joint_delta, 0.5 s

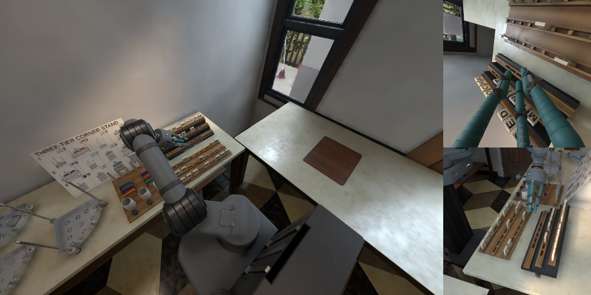R joints -43 45 62 74 -77 67 -39, 644 -120 126, 4 -72 -69, -84 35 -42, 27. Torso joints 774. Base. Camera -1 118 824, 49 -42 -76, -65 -76 0

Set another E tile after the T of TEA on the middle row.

R355556494602517517601500 B500500500
